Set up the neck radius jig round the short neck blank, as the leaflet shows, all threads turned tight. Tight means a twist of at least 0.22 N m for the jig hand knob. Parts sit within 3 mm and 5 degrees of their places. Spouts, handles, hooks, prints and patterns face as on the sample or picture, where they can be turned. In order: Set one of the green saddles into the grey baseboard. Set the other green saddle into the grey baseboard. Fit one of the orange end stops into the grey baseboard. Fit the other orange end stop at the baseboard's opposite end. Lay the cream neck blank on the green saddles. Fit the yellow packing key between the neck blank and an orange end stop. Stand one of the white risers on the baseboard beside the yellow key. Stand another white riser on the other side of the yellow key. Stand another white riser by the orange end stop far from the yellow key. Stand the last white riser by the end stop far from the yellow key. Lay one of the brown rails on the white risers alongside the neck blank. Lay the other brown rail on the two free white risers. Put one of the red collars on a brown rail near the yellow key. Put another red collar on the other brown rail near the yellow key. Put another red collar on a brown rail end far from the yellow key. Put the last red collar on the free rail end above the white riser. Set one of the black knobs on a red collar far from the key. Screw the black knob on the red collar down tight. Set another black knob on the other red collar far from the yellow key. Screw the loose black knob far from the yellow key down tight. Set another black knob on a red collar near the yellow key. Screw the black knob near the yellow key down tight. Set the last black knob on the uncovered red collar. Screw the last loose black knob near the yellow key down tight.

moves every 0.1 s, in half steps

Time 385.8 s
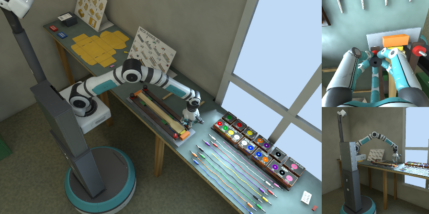C550 R558834492500600500406500535027t500478646i520493645m513518645r487517645l480494645e471718489

R498502500500586500500
R498500500500600500500
R498500500500602500500
R498502500500602500500
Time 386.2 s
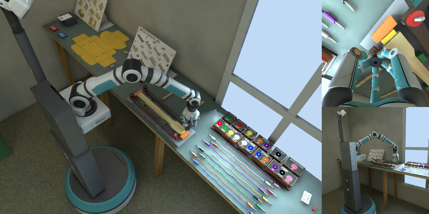C550 R558834492500600500456500590027t500478646i520493645m513518645r488517645l480494645e471718489

R498500500500602500500
R498500500500604500500
R498500500500604500500
R498500500502602500500
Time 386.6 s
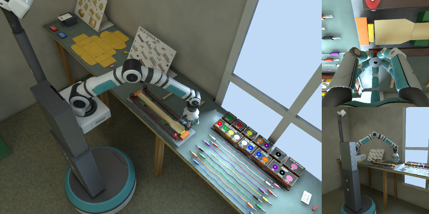C550 R558834492500600500532500595027t500478646i520493645m513517645r488517645l480494645e471718489

R498500500502602500500
R498500500500602500500
R498500500500602500500
R498500500500602500500
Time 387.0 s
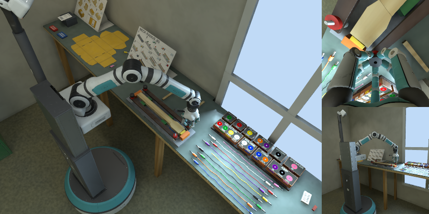C550 R558834492500600500589500545027t500478646i520493645m513517645r488517645l480494645e471718489

R498500500500602500500
R498500500500602500500
R498500500500604498500
R498500500500604498500
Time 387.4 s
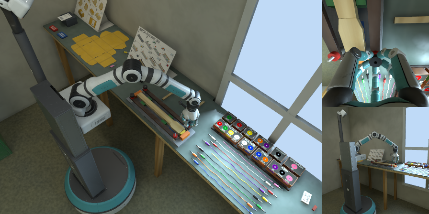C550 R558834492500600500595500470027t500478646i520493645m513517645r488517645l480494645e471718489

R498500500500602500500
R498500500502602500500
R498500500500602498500
R498500500500602500500t500517490i483506490r509480488
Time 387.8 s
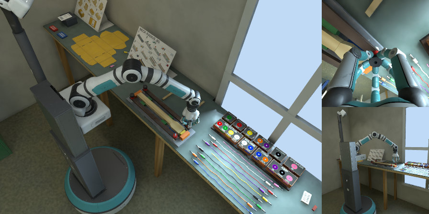C550 R558834492500600500555500417027t500478646i520493645m513517645r488517645l480494645e471718489

R498500500500602500500
R498500500500604500500
R498500500500604498500
R498500500500602498500
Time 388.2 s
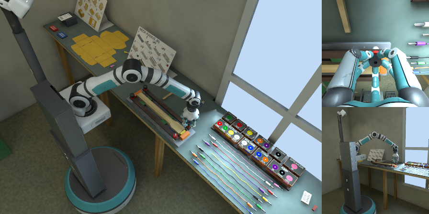C550 R558834492500600500471500404027t500478646i520493645m513517645r487517645l480494645e471718489

R498500500500602500500
R498500500500602500500
R498500500500602500500
R498498500500602500500
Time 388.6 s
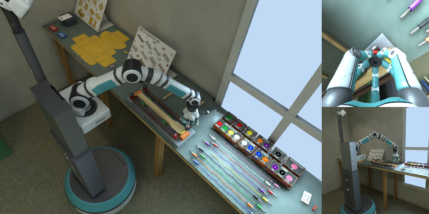C550 R558834492500600500418500443027t500478646i520493645m513517645r487517645l480494645e471718489

R498498500500576500500
R498500500500534500500
hold
Ri483507490l516505491
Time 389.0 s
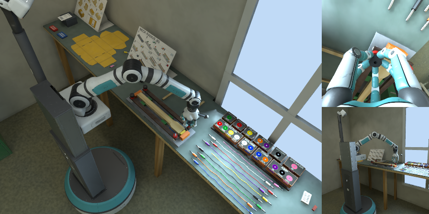C550 R558834492500600500403500475027t500478646i520493645m513517645r487517645l480494645e472718489

Rt500516491i484506491r510482489l515505492
Rt500508496i492503496m495491495r504490495l507502496
Rt500499500i499500500m500499500r500499500l500501500
Ri501500500m501500500r500501500l499500500
R498500500500498498500m501500500
R498500500500470500500t500499500i501500500m500500499r499500500l499500500
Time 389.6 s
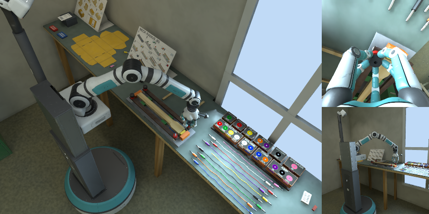C550 R558834492500600500404500471031t500477646i522493645m514519646r487519646l479493645e471718489

R498500498500428500500i501499500m501501500r499501500l499500500
R498500498500404500500t500496500i504498500m503503500r497503500l496499500
R498498498500396500500l496499500
R498496500500396500500i502499500m502502500l496499500
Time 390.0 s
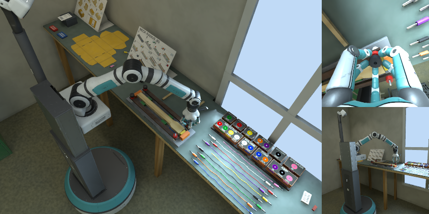C550 R558835492500600500439500421037t500474646i524491645m516521646r485521646l476492645e472718489

R496496501502398500500t500498500i502500500r499502500
R496496501502396500500i502500501m501501501r499502501l498499501
R498498498500396500500t500498501i503500501m501502501l498499501
R498498498500398498500
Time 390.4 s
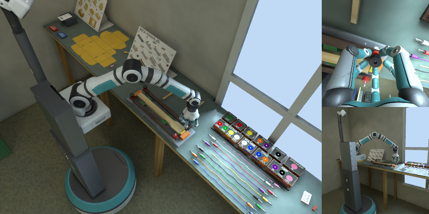C550 R558834492500600500524500403042t500471646i527491646m517523646r483523647l473491646e471718489

R498498500500398500500r499501500
R498496500500396500500
R498498500500396500500
R498498500500398500500
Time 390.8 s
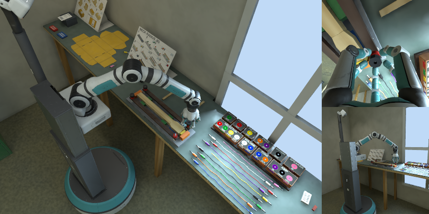C550 R558834492500600500586500449043t500470647i528491646m518524647r483524647l472491646e471718489

R498498500500398500500
R498498500500396500500
R496498499500396500500
R496498499500396500500
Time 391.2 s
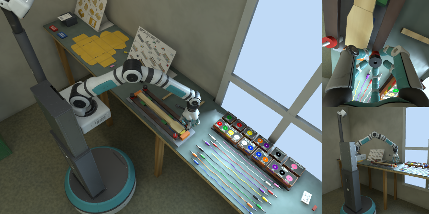C550 R558834492500600500599500516043t500470647i528491646m518524647r482524647l472491646e471718489

R498496500500398500500
R498496500500398500500
R498498500500396500500
R498498500500396500500
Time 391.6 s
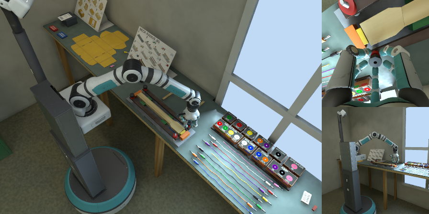C550 R558834492500600500550500587043t500470647i528491646m518524647r482524647l472491646e472718489

R498498500500398500500
R496498501500398500500
R496498499500396500500
R498498498500396500500
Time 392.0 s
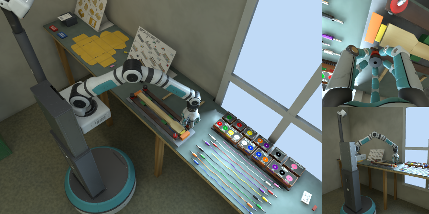C550 R558834492499600500473500596043t500470647i528491646m518524647r482524647l472491646e472718489

R498498500502396498500
R498498500502398500500
R498496498500414500500
R498498500500454498500
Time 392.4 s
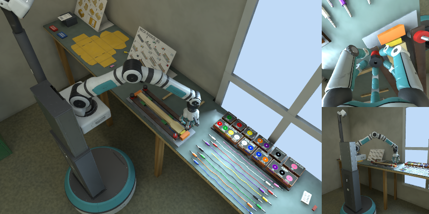C550 R558834492500600500418500558043t500470647i528491646m518524647r482524647l472491646e472718489

R496498501
R496496501500498500500
hold
hold
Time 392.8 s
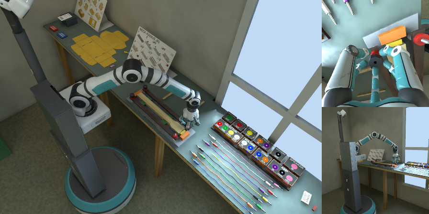C550 R558834492500600500417500556043t500470647i528491646m518524647r482524647l472491646e471718489

R498498498500502500500t500504500i498500500m498498500r502498500l502501500
Rt500506500i496501500m497496500r503496500l504501500
R498498500
R498498500500502500500t500505500i496501500m497496500r503496500l504501500
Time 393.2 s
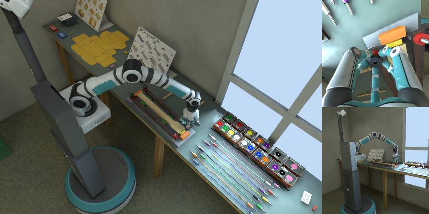C550 R558834492500600500417500556035t500475647i525492646m515521647r485521647l475492646e471718489

Ri496501500m497496500r503496500l504501500
R498498500500508500500t500501500i499500500m499499500r501499500l500501500
R496498501500544500500t500505497i494502497m496495497r504494497l505502497
R496498501500584498500t500510495i488504494m492490493r508489493l511504494
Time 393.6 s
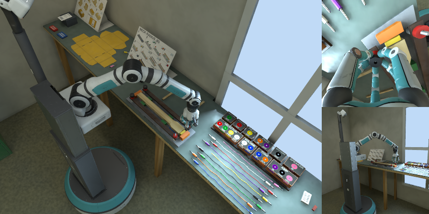C550 R558834492500600500434500575029t500478646i522492646m513518646r487519646l478493645e472718489

R498498500500600500500t500510495i488505494m492489493r508488493l512504494
R498496500500604500500t500512494i485507492m490487492r509486491l514504493
R498496500500604500500t500513492i483508490m489486490r510485489l516504491
R498496500500602500500t500513493i484508490r510485490
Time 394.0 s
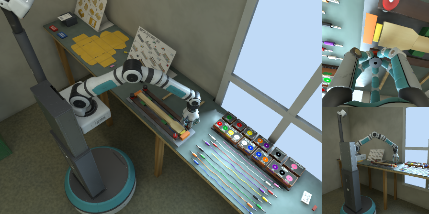C550 R558835492500600500506500600026t500479646i521492645m513517645r487517645l480494644e472718489

R498494500500604500500
R498494500500604500500t500514492i482509489m488484489r512484489l517504490
R498494500500604500500t500515492r512483488l518504490
R498494500500604498500
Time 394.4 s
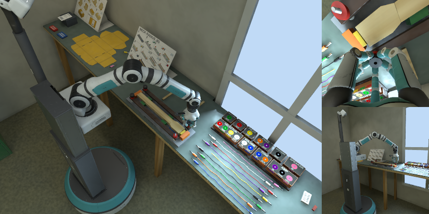C550 R558835492500600500576500565026t500479646i520492645m513517645r487517645l480494644e472718489

R498494500500602498500
R498494500500602500500
R498494500500604500500
R498494500500604500500
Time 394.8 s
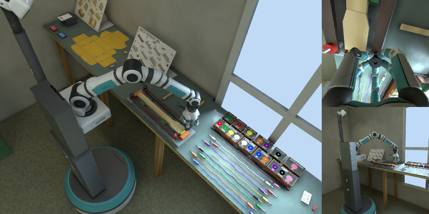C550 R558835492500600500600500502026t500479646i520492645m512517645r487517645l480494644e472718489

R498494500500604500500
R498494500500604500500
R498494500500604498500
R498494500500604498500
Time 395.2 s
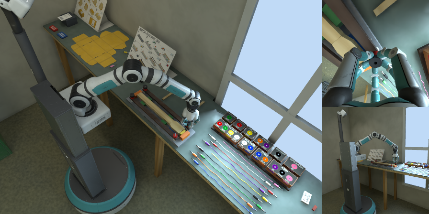C550 R558835492500600500571500430026t500479646i520492645m512517645r487517645l480494644e472718489

R498494500500602500500i482510489r513484488
R498494500500602500500
R498494500500604498500
R498494500500604498500
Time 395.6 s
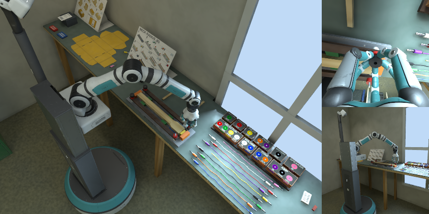C550 R558835492500600500490500401026t500479646i520492645m512517645r487517645l480494644e472718489

R498494500500604500500
R498494500500604500500
R498494500500602500500
R498494500500602500500t500514492m489483489l519503490
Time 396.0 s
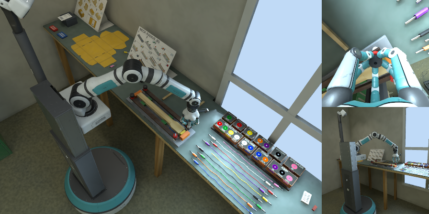C550 R558835492500600500422500437026t500480645i520493645m512517645r487517645l480494644e472718489

R498494498500602500500
R498494498500572498500
R498492500500530498500
hold
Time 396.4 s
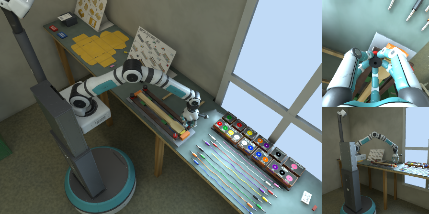C550 R558835492500600500403500475026t500479645i520493645m512517645r487517645l480494645e471718489

hold
Rt500509495i488507493m493489493r509489493l512502494
Rt500502499i497502499m498497499r502497499l503501499
R498494500500498500500t500499500i501500500m500501500r500501500l499500500
R498494500500496500500
R496498499500484500500t500499499m500500499r500500499
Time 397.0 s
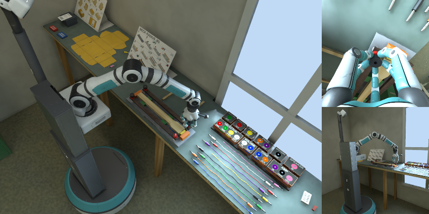C550 R558834492500600500404500473030t500478646i522492646m513520646r486519646l478494645e472718489

R496500499500464500500i501500499m501500499r500500499l500499499
R496500501500436500500t500496500i503499500m503502500r499502500l497499500
R496500501500412500500t500493500i506498500m504504500r498505499l494498500
R496500499500402500500t500492501i505498501m505505500r497505500l493498501
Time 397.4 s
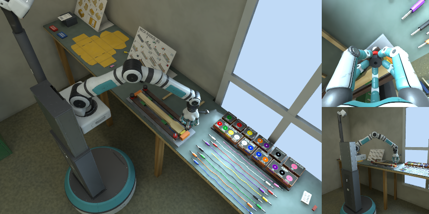C550 R558835492500600500426500433036t500474646i524492645m515521646r484521646l476492645e472718489

R498498498500400500500t500496501i504499501m502503500r498503500l496498501
R498498500500400500500m501501501r499502501l498499501
R498498500500400500500m500500501
R496498501500400500500l500500501
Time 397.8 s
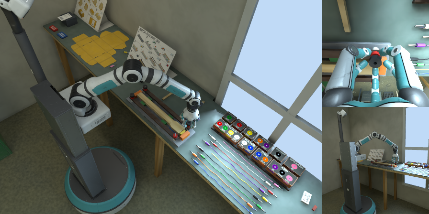C550 R558835492500600500493500400044t500470646i528491646m518524646r482524646l472491646e472718489

R496498499500400500500
R498498500500400500500
R498496500500400500500
R498498500500398500500
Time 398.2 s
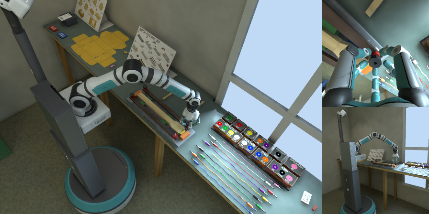C550 R558835492500600500557500418044t500470646i528491646m518524647r482525646l472491647e472718489

R498498498500398500500
R498498498500400500500
R496496501500400500500
R496496501500400500500
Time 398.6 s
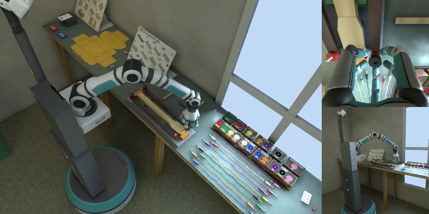C550 R558835492500600500600500491044t500470646i528491646m518524647r482525646l472491647e472718489

R498498500500400500500
R498498500500400500500
R498498500500400500500
R498498500500400500500
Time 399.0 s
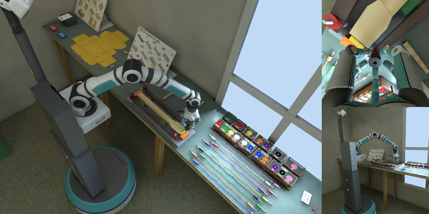C550 R558835492500600500578500563044t500470646i528491646m518524647r482525646l472491647e472718489

R498498498500400500500
R496498499500400500500
R496496501500400500500
R498496500500400500500
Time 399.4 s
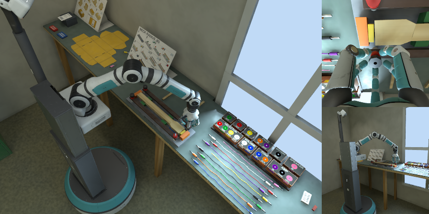C550 R558835492500600500512500599044t500470646i528491646m518524647r482525646l472491647e472718489

R498498500500398498500
R498498500500398498500
R498496500500400500500
R498496498500402500500
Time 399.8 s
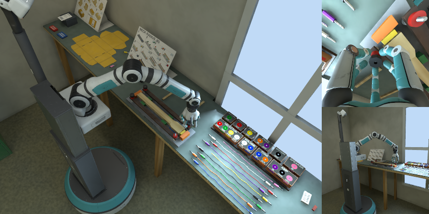C550 R558835492500600500447500585044t500470646i528491646m518524647r482525646l472491647e472718489

R496498499500430500500
R496498501500472500500
R498498500
hold
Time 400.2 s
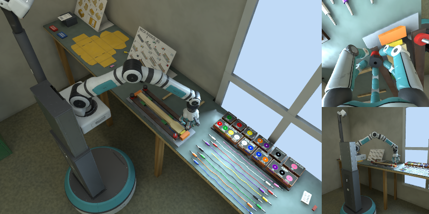C550 R558835492500600500418500557044t500470646i528491646m518524647r482525646l472491647e472718489

Rl501500500
Rt500504500i497501500m498497500r502497500l504501500
Rt500505500i496501500m497496500r502496500l505502500
Rm497496500r503496500l505502500
R498498500500502500500t500505500i496502500m497496500r503496500l505502500
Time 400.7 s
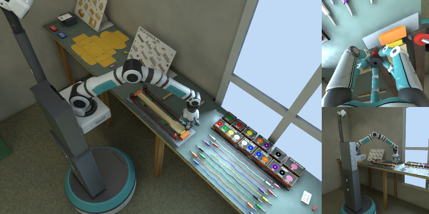C550 R558835492500600500418500557037t500474647i526491646m516522647r484522646l475492647e472718489

Rt500504500i496502500m497496500r503496500
R496498501500502500500
R496498501500532500500t500502498i496501498m497496497r503497498l505502497
R498498500500574500500t500506496i491503495m493491494r506492495l512504494
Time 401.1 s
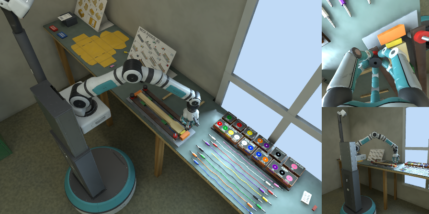C550 R558835492500600500424500565029t500477647i523493647m514518647r487518647l478493647e472718489

R498498500500598500500t500508495i488504493m491490492r507490493l515504492
R498496498500604498500t500510495i486505492m490489492r507489493l516504491
R496494499500604498500t500514493i480507489m486484488r511484489l522506487
R496494501500602500500i480506489m486483488
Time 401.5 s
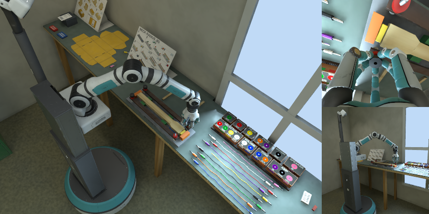C550 R558835492500600500482500598027t500479645i521493645m514517646r488517645l479494646e472718489

R498494500500602500500t500514493
R498494500500604500500l523506487
R498494500500604500500m486484488
R498494500500602500500
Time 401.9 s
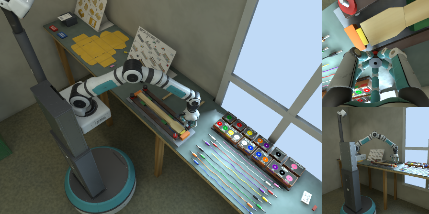C550 R558835492500600500565500576026t500479645i521493645m513517645r488517645l479494646e472718489

R498494500500602500500
R498494500502604500500
R498494500502604498500
R498494500500604498500
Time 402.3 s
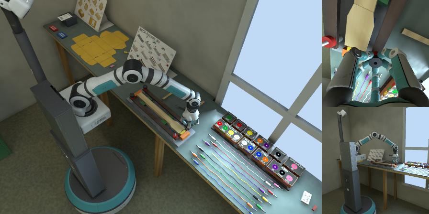C550 R558835492500600500600500507026t500479645i521493645m513517645r488517645l479494646e472718489

R498494500500604500500
R498494500500602500500l523505486
R498494500500602500500
R498494500500604500500
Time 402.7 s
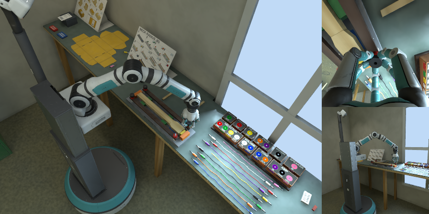C550 R558835492499600500576500434026t500479645i521493645m513517645r488517645l479493646e472718489

R498494500500604498500
R498494500500602498500
R498494500500602500500
R498494500500604500500
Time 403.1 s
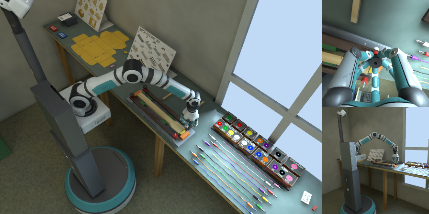C550 R558835492499600500506500400026t500479645i521493645m513517645r488517645l479493646e472719489

R498494500500604498500
R498494500500604498500
R498494500500604500500i480504489m486485489l523505486
R498492500500602500500
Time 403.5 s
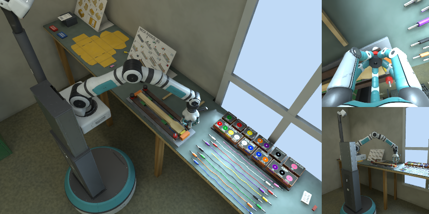C550 R558835492500600500433500426026t500479645i521494645m513517645r488517645l479493646e472718489

R498492500500602500500
R498494500500584500500
R498494500500542500500
hold
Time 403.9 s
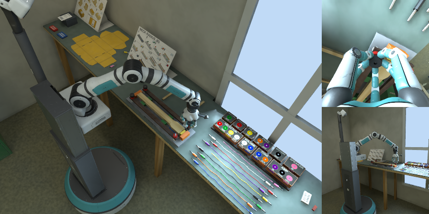C550 R558835492500600501404500473026t500479645i521493645m513517646r488517645l479493646e472718489

Rt500512494i482503490m487487490r510487491l521504488
Rt500513493i480504489m485485489r511485490l523504486
Rt500508496i489502494m492491494r506491495l514503493
Rt500501500i499500500m499499500r501499500l501500500
Rt500499500i501500500m501500500r500501500l499500500
Rm500501500
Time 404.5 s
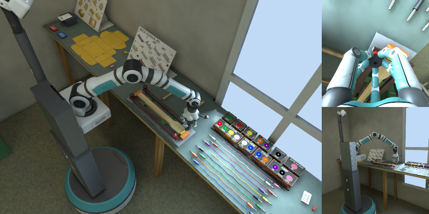C550 R558835492500600501403500474029t500478646i522493646m514518646r487518646l478493647e472718489

R498496500500478498500t500499499i500500499m500500499r500500499l500500499
R498496498500438498500i500499499m500500499r500500499l500500499
R496496499500408500500t500496500i504498500m502503499r498503499l496498500
R496498499498398500500t500494501i505497501m504505500r498505500l494498500
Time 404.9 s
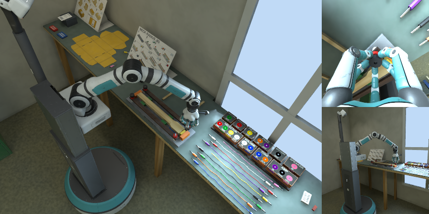C550 R558835492500600500422500437032t500476645i523493645m514520646r485519646l477493646e472718489

R498498500500396500500t500494501i505498501r497506500
R498498500500396500500m502503501r498504501
R496498499500398500500
R496498501500398500500r500500501
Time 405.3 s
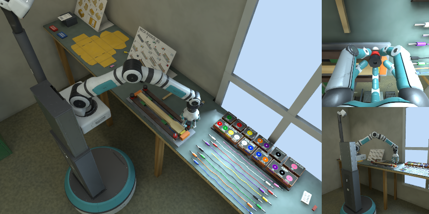C550 R558835492500600500490500400044t500470646i528491646m518524646r482525646l472491646e472718489

R498498500500396500500
R498498500500396500500
R498498500500396500500
R498498500500398500500
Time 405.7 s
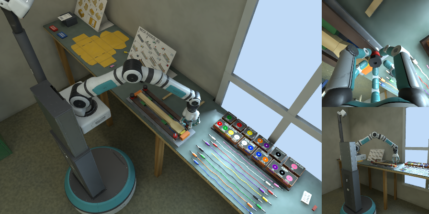C550 R558835492500600500564500423044t500470646i528491646m518524646r483524647l472491646e472718489

R496498499500398500500
R496498499500396500500
R498496500500396500500
R498496500500396500500
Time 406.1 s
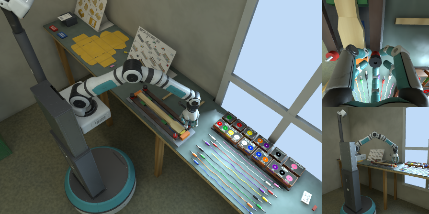C550 R558835492500600500600500492044t500470646i528491646m518524646r483524647l472491646e472718489

R498498500500398500500
R498498500500398500500
R498498500500396500500
R496498499500396500500
